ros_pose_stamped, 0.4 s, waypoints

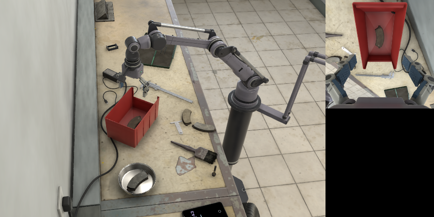R 498 -324 214, 1 0 -100, 16 -99 0, 106. Camera 1392 443 1247, -60 -41 -69, -59 81 4
pose: {position: {x: 0.4979, y: -0.3241, z: 0.2144}, orientation: {x: 0.997, y: 0.079, z: 0.005, w: 0.001}}
gripper: {position: 0.1060}

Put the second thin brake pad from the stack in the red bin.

finished: true
